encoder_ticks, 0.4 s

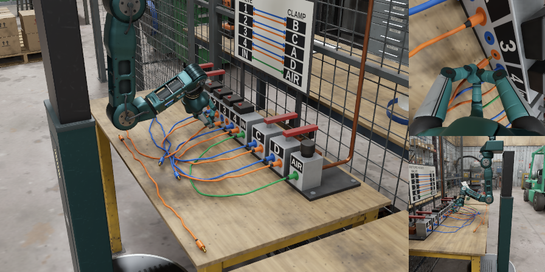R joints 0 -12 128 36 -105 59, 386 70 881, 54 4 -84, 49 -83 27, 5, tips 0 -9 152, -10 -6 133, -10 6 152. Torso joints 717. Base. Camera -299 -1374 1605, 37 82 -44, 91 -42 -2
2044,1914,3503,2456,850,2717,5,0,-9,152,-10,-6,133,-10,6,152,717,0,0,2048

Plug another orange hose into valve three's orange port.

2037,1927,3496,2450,847,2741,0,0,6,143,-9,-5,134,5,-3,142,717,0,0,2048
